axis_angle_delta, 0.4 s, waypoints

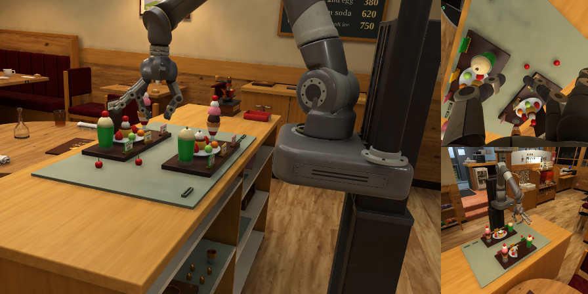R 553 -147 196, 1 0 -100, 91 42 1, 36, tips 0 -31 176, 30 124 157, 0 29 178, -30 124 157. Base. Camera 127 943 444, 19 -94 -29, -97 -21 7

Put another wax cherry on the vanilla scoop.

position: 9.3 4.1 -4.0; rotation: -0.35 -0.93 0.14 0.6; gripper: 2.6; thumb: 0.0 0.2 0.0; index: 0.0 0.1 0.0; middle: 0.0 -0.5 0.0; ring: 0.0 0.1 0.0
